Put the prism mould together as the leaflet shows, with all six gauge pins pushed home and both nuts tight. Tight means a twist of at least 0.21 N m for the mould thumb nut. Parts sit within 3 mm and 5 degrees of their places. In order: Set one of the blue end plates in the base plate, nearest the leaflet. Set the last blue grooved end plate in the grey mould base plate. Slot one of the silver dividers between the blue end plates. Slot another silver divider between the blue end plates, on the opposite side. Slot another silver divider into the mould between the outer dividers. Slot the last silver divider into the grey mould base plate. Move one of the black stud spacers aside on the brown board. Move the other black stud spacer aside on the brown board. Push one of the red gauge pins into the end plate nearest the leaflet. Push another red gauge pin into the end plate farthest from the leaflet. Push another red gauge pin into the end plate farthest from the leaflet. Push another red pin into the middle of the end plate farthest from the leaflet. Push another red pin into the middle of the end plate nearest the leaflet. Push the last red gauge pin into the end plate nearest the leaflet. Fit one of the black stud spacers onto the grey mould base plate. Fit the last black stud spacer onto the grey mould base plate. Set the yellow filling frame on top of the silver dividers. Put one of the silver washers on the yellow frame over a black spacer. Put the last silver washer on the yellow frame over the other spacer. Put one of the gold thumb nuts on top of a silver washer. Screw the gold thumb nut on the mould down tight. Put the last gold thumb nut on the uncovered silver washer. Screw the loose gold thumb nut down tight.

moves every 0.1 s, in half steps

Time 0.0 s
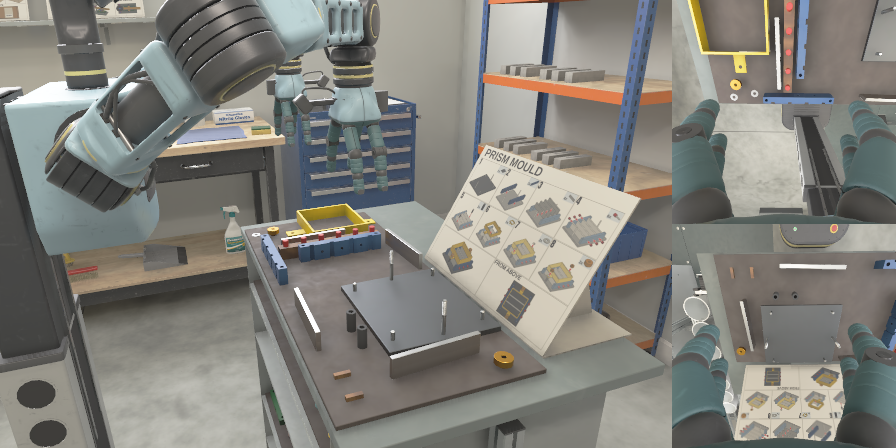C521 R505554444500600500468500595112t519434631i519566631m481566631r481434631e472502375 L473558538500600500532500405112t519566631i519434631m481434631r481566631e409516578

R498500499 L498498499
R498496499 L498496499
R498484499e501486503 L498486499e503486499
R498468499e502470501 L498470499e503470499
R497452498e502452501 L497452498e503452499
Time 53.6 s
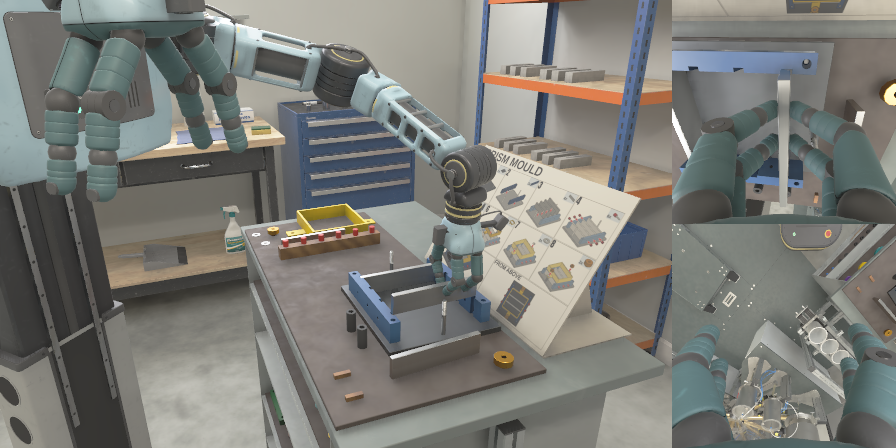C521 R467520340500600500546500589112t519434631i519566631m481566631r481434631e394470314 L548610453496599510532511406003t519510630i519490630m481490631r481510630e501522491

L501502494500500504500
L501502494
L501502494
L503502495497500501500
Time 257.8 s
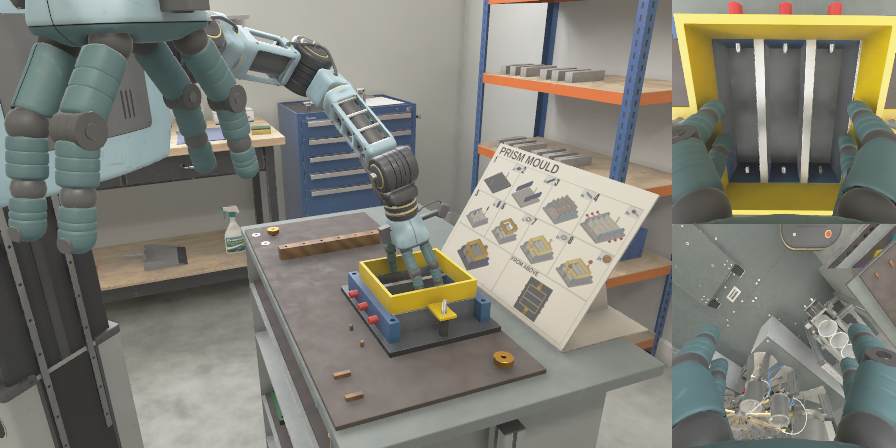C521 R471520322500600500546500589112t519434631i519566631m481566631r481434631e399470296 L533613468520598507532500405109t519565631i519440631m481440632r481565632e483519512

L501496494t500495500i500502500m500502499r500497499
L500488496t500493501i500503501m500504500r500496500
L502474497i500504501r500495500
L501456498
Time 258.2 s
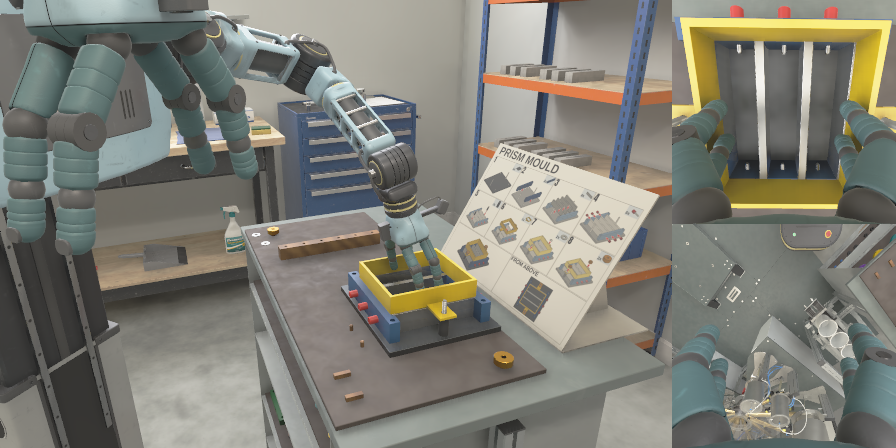C521 R471520322500600500546500589112t519434631i519566631m481566631r481434631e399470296 L533611468521597507532500405100t519558631i519442631m481442631r481559631e483518512

L502440497t500492501i500513502m500513502r500489502
L501434498t500499500i500501500m500501500r500498500
L500442496t500501500i500498500m500498500
hold
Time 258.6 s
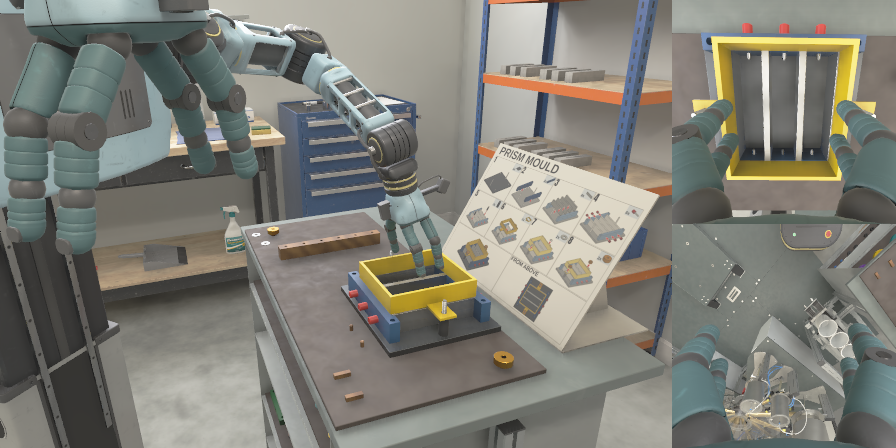C521 R471520322500600500546500589112t519434631i519566631m481566631r481434631e399470296 L533601468522597507532500405095t519556631i519445631m481445632r481556632e481513515

L500484496r500502499
hold
hold
hold
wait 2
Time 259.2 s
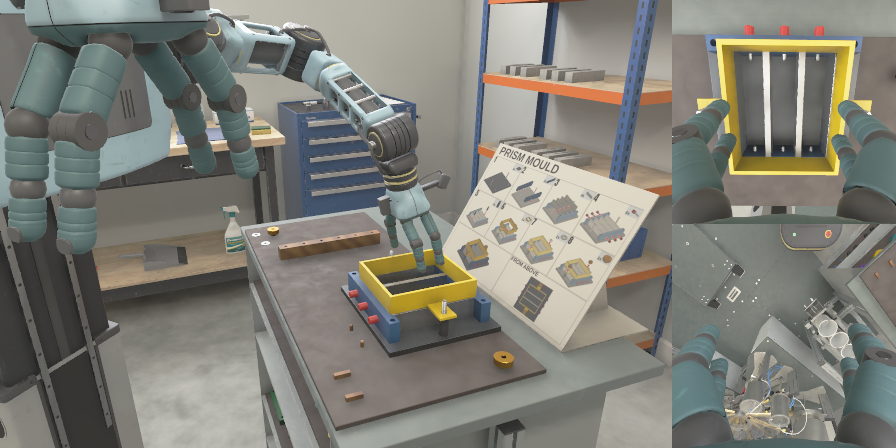C521 R471520322500600500546500589112t519434631i519566631m481566631r481434631e399470296 L533599468521597507532500405097t519556631i519443631m481443631r481557631e481512515

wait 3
Le488490509
Le488490509
L502504497e489492507
Le489490507
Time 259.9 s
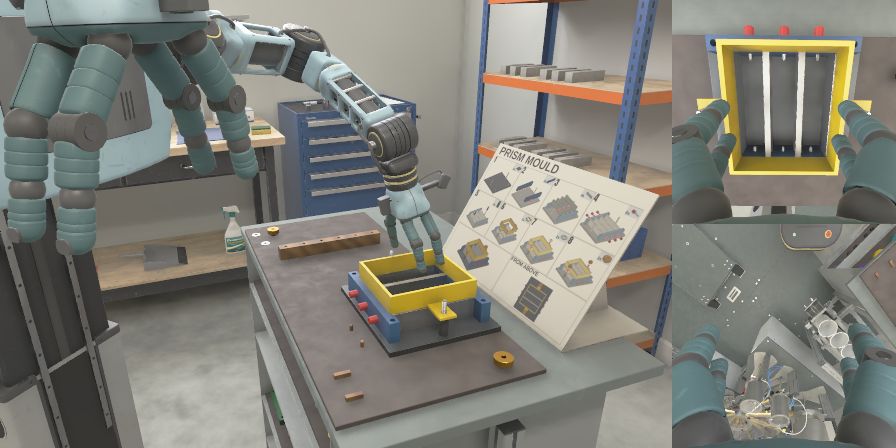C521 R471520322500600500546500589112t519434631i519566631m481566631r481434631e399471296 L533599468521598507532500405097t519556631i519443631m481443631r481557631e480512515

L504504493e490492505
Re506490506 Le473526514
L504504493e466542514
L502506497e453564516
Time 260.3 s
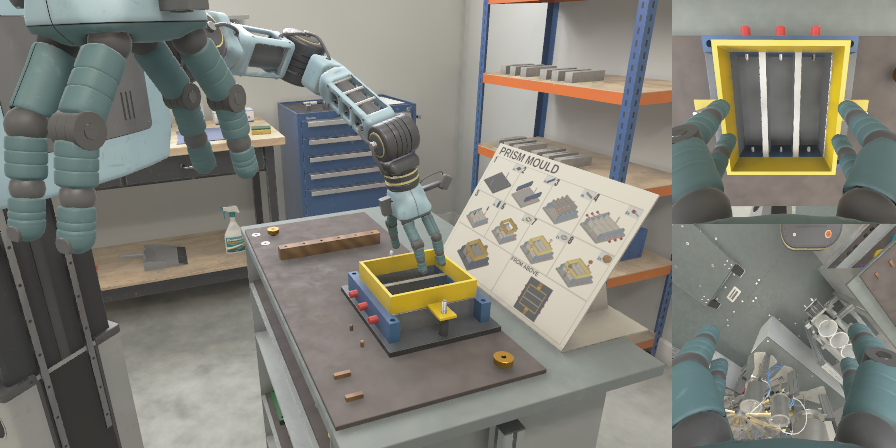C521 R471520322500600500546500589112t519434631i519566631m481566631r481434631e399471296 L534599466521598507531500405097t519556631i519443631m481443631r481557631e480515515

L502506504e436584517
L502504513e438572513
Le460532511
hold
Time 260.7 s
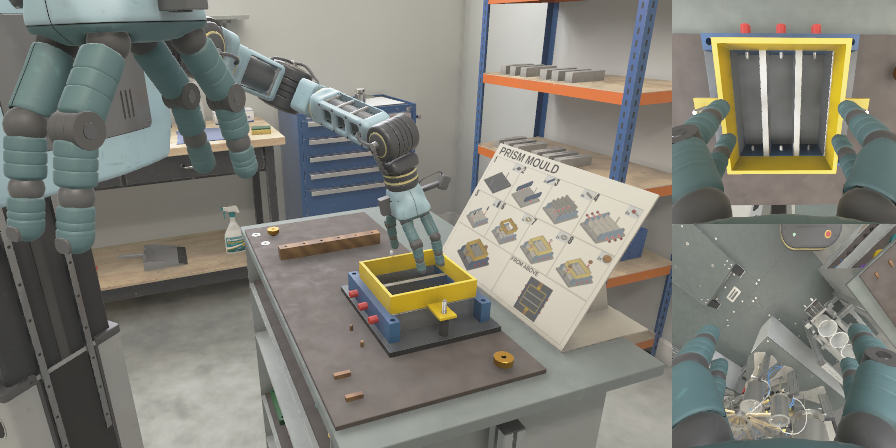C521 R471520322500600500546500589112t519434631i519566631m481566631r481434631e399471296 L533599468521598506531499405097t519557631i519443631m481443631r481557631e472529516

hold
hold
hold
hold
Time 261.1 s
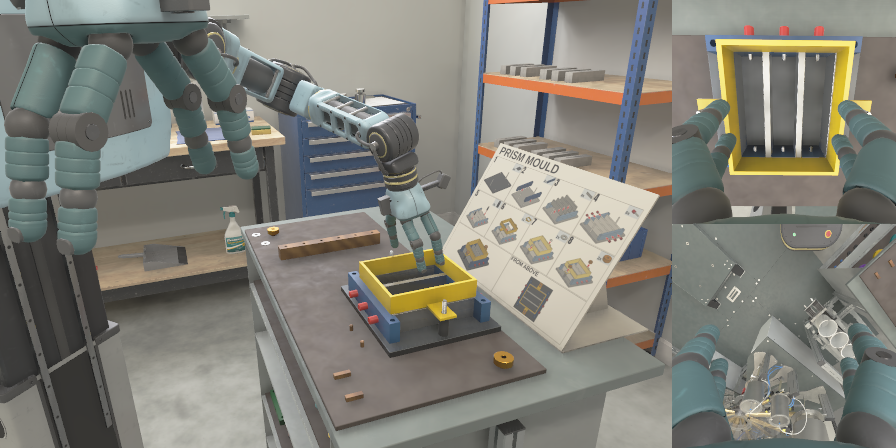C521 R471520322500600500546500589112t519434631i519566631m481566631r481434631e399471296 L533599468521597507532500405097t519557631i519443631m481443631r481557631e472530516

L490508505497490501500t500491500i500509500m500508500r500490500e478484517
L473510521494478501500t500489500i500511500m500511500r500488500
L446512549491458504500t500489499i500511500m500511500r500488499
L426512574490442505500t500489490i500511492m500510493r500488490
